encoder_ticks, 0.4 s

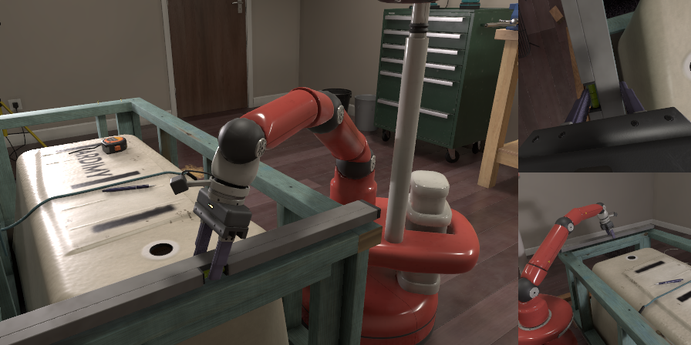R joints -73 48 0 43 -10 71 29, 310 679 612, 25 24 -94, 71 -70 0, 52. Torso joints 132. Camera 83 1270 1036, 20 -90 -38, -98 -21 -1
1221,2593,2045,2541,1939,2851,2379,52,132

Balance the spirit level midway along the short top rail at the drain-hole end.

1221,2587,2044,2570,1938,2827,2383,42,132
